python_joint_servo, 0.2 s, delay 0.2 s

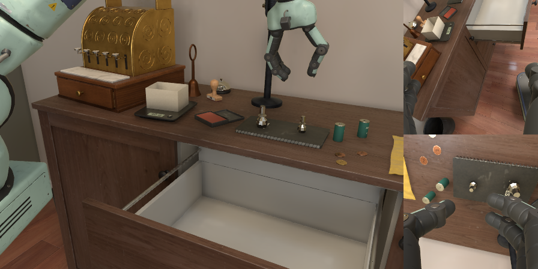R joints 43 28 7 68 -46 69 -120, 545 -749 443, 14 -23 -96, 34 92 -16, 45, tips 0 -34 176, 15 32 178, -15 33 178. L joints -15 -5 -11 134 27 50 -47, 422 76 539, 21 -73 -65, -95 -1 -30, 152, tips 0 92 177, 15 -91 178, -15 -91 178. Torso joints 538. Camera -372 -611 645, 91 11 -39, 12 -99 0
right.servo_j([0.759, 0.484, 0.116, 1.186, -0.799, 1.201, -2.103])
right.gripper.move(0.045)
right.move_thumb(0.000, -0.034, 0.176)
right.move_index(0.015, 0.032, 0.178)
right.move_middle(-0.015, 0.033, 0.178)
left.servo_j([-0.254, -0.085, -0.185, 2.338, 0.475, 0.865, -0.814])
left.gripper.move(0.152)
left.move_thumb(0.000, 0.092, 0.177)
left.move_index(0.015, -0.091, 0.178)
left.move_middle(-0.015, -0.091, 0.178)
torso.move(0.538)

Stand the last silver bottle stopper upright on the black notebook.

right.servo_j([0.757, 0.484, 0.115, 1.182, -0.801, 1.210, -2.107])
right.move_thumb(0.000, -0.035, 0.176)
right.move_index(0.015, 0.033, 0.177)
right.move_middle(-0.015, 0.034, 0.178)
